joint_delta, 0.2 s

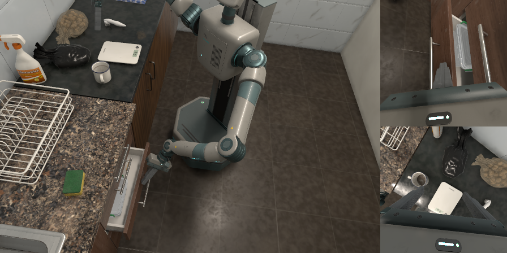R joints 148 51 -124 98 -65 94 -122, 562 -383 656, 20 -7 -98, -34 -94 0, 128. L joints 70 37 -112 95 13 -53 -19, 718 223 82, 70 0 -72, 62 -49 61, 0. Torso joints 533. Camera 978 792 1424, -41 -43 -80, -78 62 7

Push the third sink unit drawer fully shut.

L500440512426517521486500
